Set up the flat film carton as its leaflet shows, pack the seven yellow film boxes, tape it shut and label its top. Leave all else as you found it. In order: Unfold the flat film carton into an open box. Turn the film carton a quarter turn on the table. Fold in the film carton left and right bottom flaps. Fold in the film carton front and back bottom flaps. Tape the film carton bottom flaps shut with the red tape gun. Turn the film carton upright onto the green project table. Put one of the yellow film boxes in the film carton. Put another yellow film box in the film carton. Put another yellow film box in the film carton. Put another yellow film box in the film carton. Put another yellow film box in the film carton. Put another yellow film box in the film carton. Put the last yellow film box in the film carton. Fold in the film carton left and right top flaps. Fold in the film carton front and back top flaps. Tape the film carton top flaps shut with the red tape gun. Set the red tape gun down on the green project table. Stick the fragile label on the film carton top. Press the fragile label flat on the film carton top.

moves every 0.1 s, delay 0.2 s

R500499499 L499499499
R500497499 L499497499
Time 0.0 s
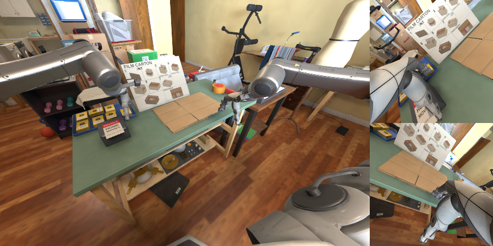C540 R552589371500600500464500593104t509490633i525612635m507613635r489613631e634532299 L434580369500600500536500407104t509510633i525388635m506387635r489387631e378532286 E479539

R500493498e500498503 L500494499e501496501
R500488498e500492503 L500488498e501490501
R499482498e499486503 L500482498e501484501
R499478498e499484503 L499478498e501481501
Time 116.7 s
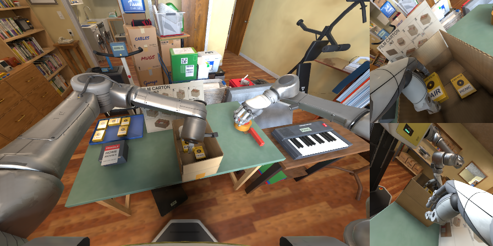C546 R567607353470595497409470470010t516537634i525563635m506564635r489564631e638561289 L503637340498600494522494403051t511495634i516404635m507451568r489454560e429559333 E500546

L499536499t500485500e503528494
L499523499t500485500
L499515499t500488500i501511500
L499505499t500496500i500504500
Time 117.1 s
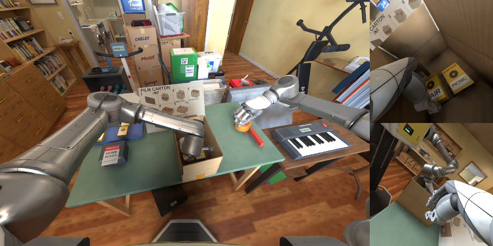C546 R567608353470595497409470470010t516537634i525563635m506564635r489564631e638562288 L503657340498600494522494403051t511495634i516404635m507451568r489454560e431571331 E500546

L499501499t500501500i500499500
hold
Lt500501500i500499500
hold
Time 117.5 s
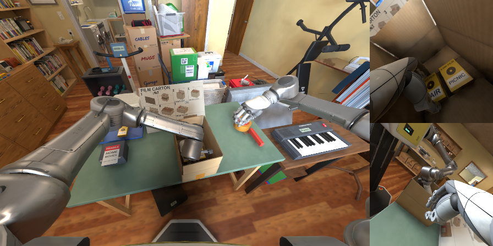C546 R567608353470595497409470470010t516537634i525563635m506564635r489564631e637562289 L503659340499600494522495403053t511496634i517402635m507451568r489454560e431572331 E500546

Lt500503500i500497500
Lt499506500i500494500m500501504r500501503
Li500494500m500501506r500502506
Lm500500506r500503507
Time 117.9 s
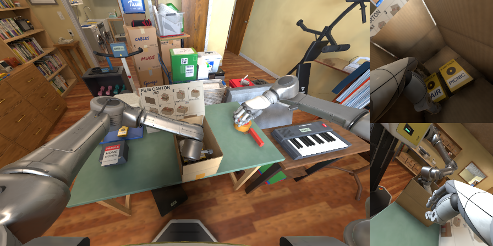C546 R567608353470595497409470470010t516537634i525563635m506564635r489564631e638562289 L503659340499600494522495403056t511498634i516400635m507452568r489454560e431572331 E500546

Lm500500507r500502507
Lm500500506r500500505
Lm500501505
Lr500500502
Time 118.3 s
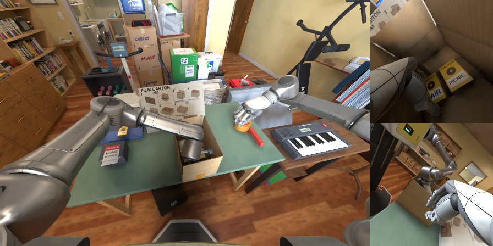C546 R567608353470595497409470470010t516537634i525563635m506564635r489564631e638562289 L503659340499600494522495403063t510503634i516395635m507453576r489457569e431572331 E500546

hold
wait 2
L498499499
hold
hold
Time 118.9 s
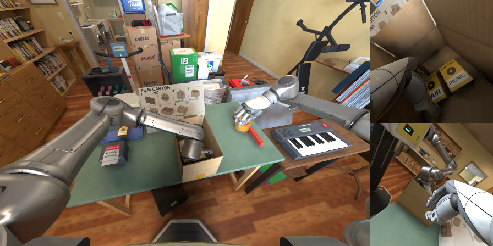C546 R567608353470595497409470470010t516537634i525563635m506564635r489564631e637562289 L503659340499600494522495403063t510503634i516395635m507453580r489457571e431572331 E500546

hold
L499492499
L499483499
L499467499
L499454499
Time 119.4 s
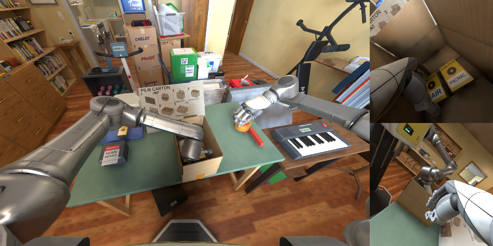C546 R567608353470595497409470470010t516537634i525563635m506564635r489564631e638562288 L503657340499600494522495403063t510503634i516395635m507453580r489457571e430570331 E500546

L499441499
L500433499
L499428499e492459502
Re498500503 L498429500500499500500t500498500i500503500e492460500
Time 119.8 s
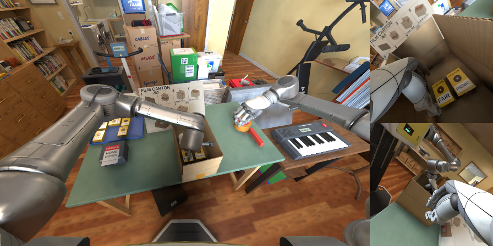C546 R567608353470595497409470470010t516537634i525563635m506564635r489564631e638562288 L503637340499600495522495403063t510503634i516395635m507453580r489457571e428555333 E500546

L490440504501495499500t501495500i500506500
L481455509501491498500t502492500i500509500
L468475517503485495500t502490500i500506500
L457490523505480494500t501495500i500506500
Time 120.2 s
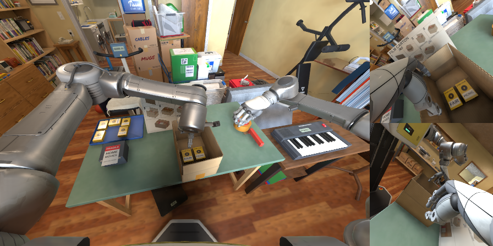C546 R567608353470595497409470470010t516537634i525563635m506564635r489564631e637562289 L500611341500600496526496404057t510499634i516400635m507453580r489457571e422541332 E500546

L451499526505478493500t501495500i500505500
L451501526505477493500t500497500
L451501525506477492500t500491500i500508500m500500498r500499498
L451501525507477493500t500499500i500501500m500500501r500499500
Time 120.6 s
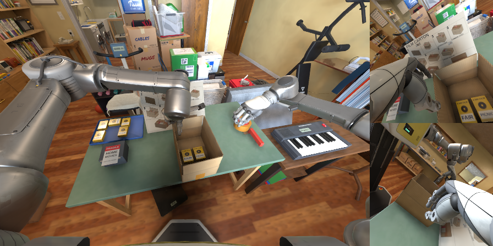C546 R567608353470595497409470470010t516537634i525563635m506564635r489564631e638561288 L484607351510599503551498414045t512491634i517408635m507453580r489457571e406541327 E500546

L450504524506477494500m500500501r500500501
L448509523504477496500
L445516522503478498500
L442521520502479500500
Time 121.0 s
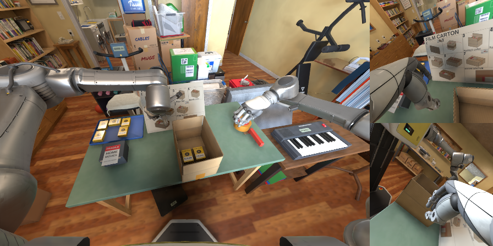C546 R568608353470595497409470470010t516537634i525563635m506564635r489564631e638561289 L465609362517597516576497435041t512489634i517410635m507453580r489456571e391543321 E500546

L441524519501480501500
L441524518501480501500
L440524518501480501500
L440524518501480501500
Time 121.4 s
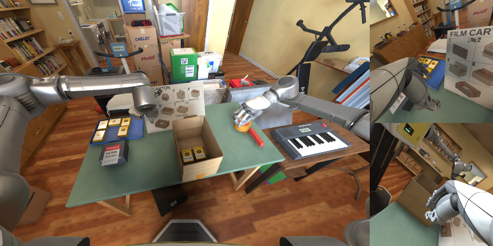C546 R568608353470595497409470470010t516537634i525563635m506564635r489564631e638561288 L441618372512597522592498460042t512489634i517409635m507453580r489457572e382548315 E500546

L441524519501480501500
L441524519501480501500
L442523518501480501500
L446522517501481501500
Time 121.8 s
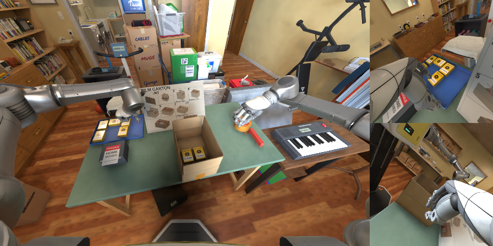C546 R568608353470595497409470470010t516537634i525563635m506564635r489564631e638561288 L416628380504597524599499488042t512489634i517409635m507453580r489457572e378553311 E500546

L457517513501485501500
L471512509501490501500
L485505504501495501500
L495501501
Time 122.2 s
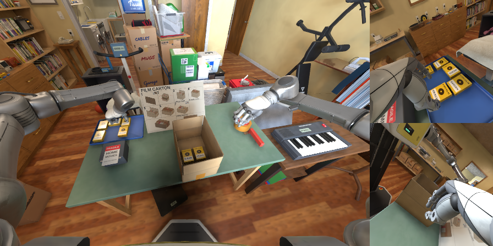C546 R568608353470595497409470470010t516537634i525563635m506564635r489564631e638561288 L396637386497597525599499513042t512489634i517409635m507453580r489457572e378558310 E500546

hold
hold
hold
hold
L501499499
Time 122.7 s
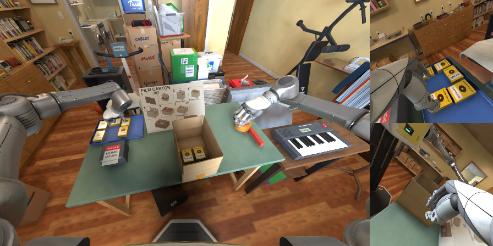C546 R568608353470595497409470470010t516537634i525563635m506564635r489564631e638561288 L393638387496597525599500515042t512489634i517409635m507453580r489457572e378558310 E500546

L502499499
hold
hold
hold
L499507498500499500500
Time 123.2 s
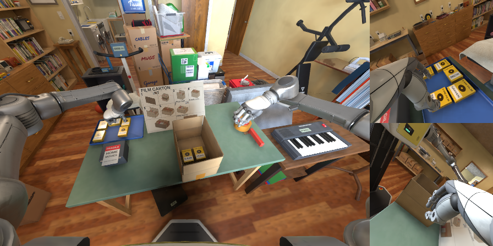C546 R568608353470595497409470470010t516537634i525563635m506564635r489564631e638561288 L394638388496597525599500515042t512489634i517409635m507453580r489457572e378558311 E500546

L499516498500498500500
L500528497500497500500
L500535497500497500500
L500537497500497500500
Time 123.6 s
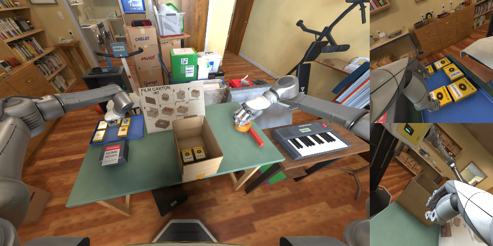C546 R568608353470595497409470470010t516537634i525563635m506564635r489564631e638561288 L394644387495597525598500518042t512489634i517409635m507453580r489457572e380562312 E500546

L499532498
L500524498
L500516498
L500508498
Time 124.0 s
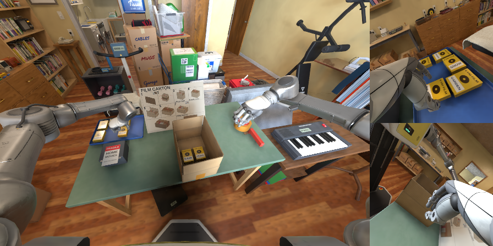C546 R568608353470595497409470470010t516537634i525563635m506564635r489564631e638561288 L394658387495597525598500520042t512489634i517409635m507453580r489457572e384570313 E500546

hold
hold
Li500502500
Lt501497500i500505500
Li500505500
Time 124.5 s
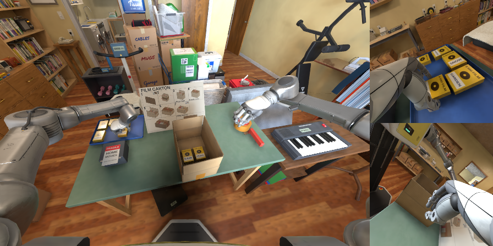C546 R568608353470595497409470470010t516537634i525563635m506564635r489564631e638561288 L394660386495597525598500520042t512489634i517410635m507453580r489457572e384571313 E500546

L499500499i500505500
Lt501497500i500505500
Li500505500
Li499500500
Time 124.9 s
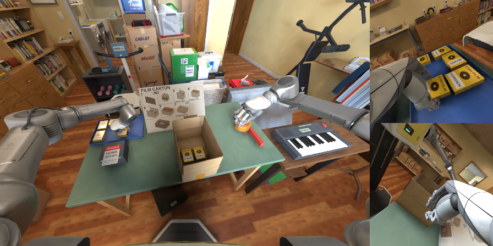C546 R568608353470595497409470470010t516537634i525563635m506564635r489564631e638561288 L394660386495597525598500520035t513486634i517416635m507453580r489457572e384571313 E500546

Lt500497500i500504500m500500499r500500499
Lt500492500i501510499m500500497r500500497
L500499499t500487499i501515498m500500496
Lt500487499i501513498r500500497
Lt501485498i502515497m500500497r500500497
Lt501484498m500500497r500500497
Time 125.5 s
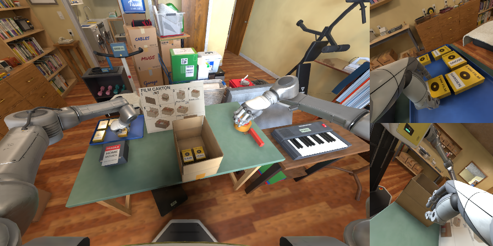C546 R568608353470595497409470470010t516537634i525563635m506564635r489564631e638561288 L394660387495597525598500520034t513485634i516418635m507453577r489457569e384571313 E500546

L500498499t501484498m500500497r500500497
L500496499t501485498m500500497r500499497
L500487499t501485498m500500497r500499497
L500477499t501485498m500500497r500499497
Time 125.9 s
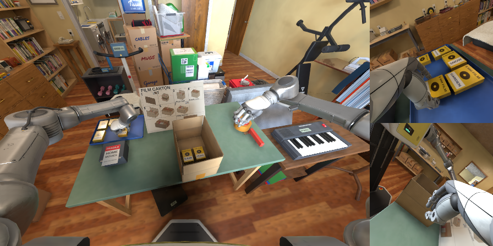C546 R568608353470595497409470470010t516537634i525563635m506564635r489564631e638561288 L394660387495597525598500520033t513485634i517418635m507453573r489456565e384571313 E500546

L499466499t501485498m500500497r500499497
L500459499t501485498m500499497
L499462499t501485498r500499499
L500472499t501485498m500499499r500498499
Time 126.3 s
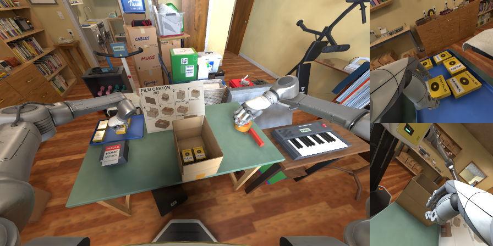C546 R568608353470595497409470470010t516537634i525563635m506564635r489564631e638561288 L394647387495597525598500520033t513485634i517419635m507453569r489455561e381564312 E500546

L500486499t501485498
Lt501485498
L499499499t501485498
Lt501485498
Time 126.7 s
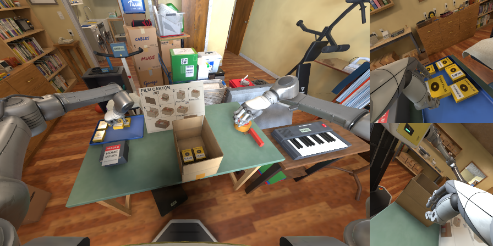C546 R568608353470595497409470470010t516537634i525563635m506564635r489564631e638561288 L394640387495597525598500520034t513485634i517419635m507452568r489453560e379560311 E500546

Lt501485498
Lt501485498
Lt501485498
L499498499t501485498
Lt501484499
Lt501484499
Lt501484498
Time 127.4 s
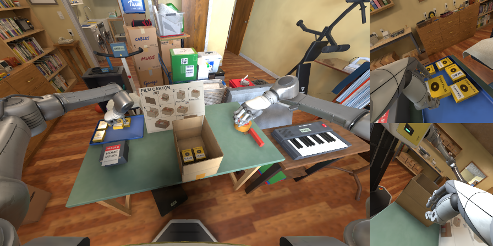C546 R568608353470595497409470470010t516537634i525563635m506564635r489564631e638561288 L393640387495597525598500520034t513485634i517419635m507452568r489453560e379560311 E500546

Lt501484498
L506496496500502500500t501485498
L517491493500506500500t501485498
L531482488500511500500t501485498e499494500
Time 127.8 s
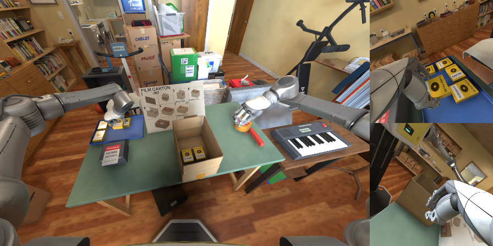C546 R568608353470595497409470470010t516537634i525563635m506564635r489564631e638561288 L394640386495597525598500520034t513485634i517418635m507452568r489453560e379559311 E500546

L545475484500516499500t501485498
L554471481500519499500t501485498
L557469480499520499500t501485498
L557469480499520499500t501484498
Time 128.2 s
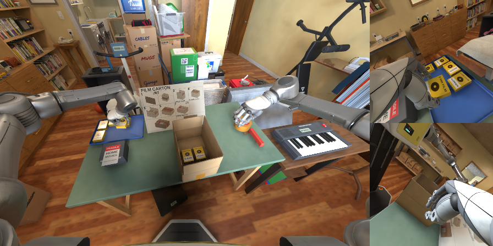C546 R568608353470595497409470470010t516537634i525563635m506564635r489564631e638561288 L408632382500597526600500502034t513485634i517419635m507452568r489453560e378554311 E500546

L557469480499520499500t501484498
L557469480499520499500t501484498
L558469480499521499500t501485498
L558469480499521499500
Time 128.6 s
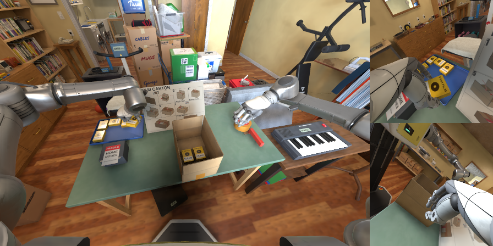C546 R568608353470595497409470470010t516537634i525563635m506564635r489564631e638561288 L432620374507597524597499474034t513485634i517419635m507452568r489453560e382548314 E500546

L557470481499520499500
L558473480499521499500
L558479479499522499500
L559487477499523499500
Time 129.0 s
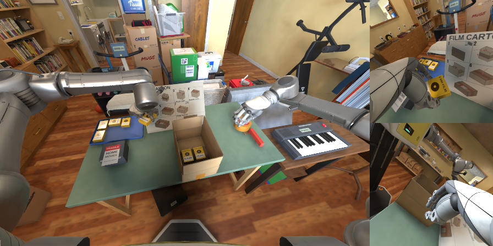C546 R568608353470595497409470470010t516537634i525563635m506564635r489564631e638561289 L456608366514597521585498448034t513485634i517419635m507452568r489453560e391542320 E500546

L560494476499524499500
L562498475499525498500
L561499475499525498500
L561499475499525498500
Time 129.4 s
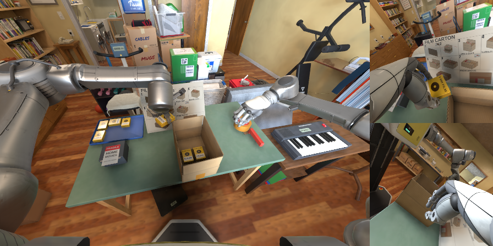C546 R568608353470595497409470470010t516537634i525563635m506564635r489564631e638561289 L481603356521597513563497423034t513485634i517419635m507452568r489453560e404540327 E500546

L561499475499525499500
L558500479500522499500
L552501486500516498500
L539508493500510498500
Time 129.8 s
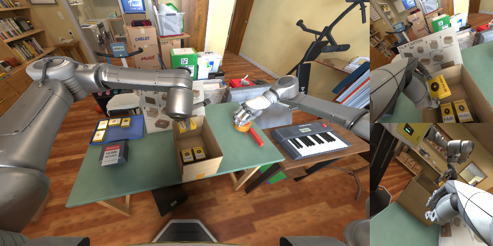C546 R567608353470595497409470470010t516537634i525563635m506564635r489564631e638561289 L507603346524597504533496406034t513485634i517419635m507452568r489453560e420541332 E500546

L523517498
L510530501e510525502
L502543501e505535500
L499553500
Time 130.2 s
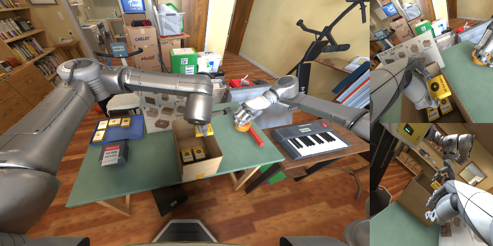C546 R567608353470595497409470470010t516537634i525563635m506564635r489564631e637561289 L521608344525597501521495402034t513485634i517419635m507452568r489453560e429546334 E500546

L498558499
L499560499
L499560499
L498554499
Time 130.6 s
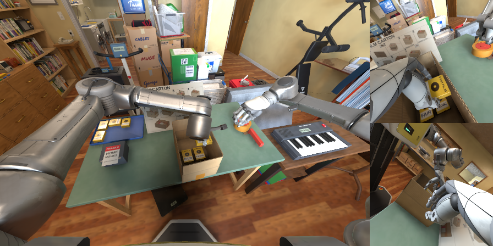C546 R567609353470595497409470470010t516537634i525563635m506564635r489564631e638562289 L522631344526597501521495402034t513485634i517419635m507452568r489453560e431562333 E500546

L497543499
L497529499
L498518500
L499510499500500500500t501492499i500507499
